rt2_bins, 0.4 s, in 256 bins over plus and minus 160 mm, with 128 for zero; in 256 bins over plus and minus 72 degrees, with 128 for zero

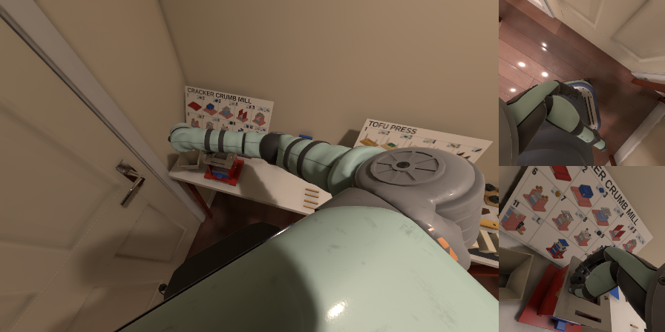R 524 -97 995, 0 1 -100, 51 -86 -1, 20, tips 12 21 105, 17 55 105, 3 54 105. L 161 205 617, 53 -68 -51, 27 -43 86, 81, tips 13 10 103, 18 -89 104, 3 -90 105. Base. Head -29 57. Camera 54 -32 1562, 47 -26 -84, -48 -88 0

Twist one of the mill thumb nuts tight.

0 128 128 128 128 128 178 167 128 126 128 128 131 128 128 131 128 128 128 128 128 128 128 0 128 128 128 128 128 128 128 128 128 128 128 128 128 128
